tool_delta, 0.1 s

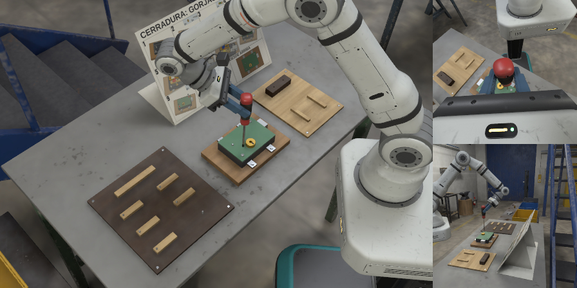R 73 896 832, 77 64 -9, -13 1 -99, 33. Base. Camera 1124, 0 78 62, 100 0 0

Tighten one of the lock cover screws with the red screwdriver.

R492512507498500502467 B500500500
